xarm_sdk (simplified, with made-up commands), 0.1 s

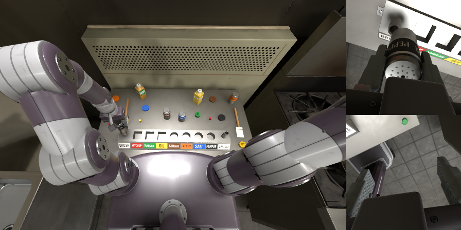R 164 -458 1073, 0 0 -100, -26 -97 0, 94. L 312 273 1066, 0 2 -100, 16 -99 -2, 47. Base. Head 0 60. Camera 7 -1 1688, 50 0 -87, 0 -100 0
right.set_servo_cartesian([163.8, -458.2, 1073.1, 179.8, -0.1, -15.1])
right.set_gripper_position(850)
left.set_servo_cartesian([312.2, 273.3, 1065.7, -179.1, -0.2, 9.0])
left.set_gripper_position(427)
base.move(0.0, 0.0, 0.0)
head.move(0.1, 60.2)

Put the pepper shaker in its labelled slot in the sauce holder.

left.set_servo_cartesian([309.7, 210.8, 1065.3, -180.1, 0.0, 8.0])
left.set_gripper_position(336)
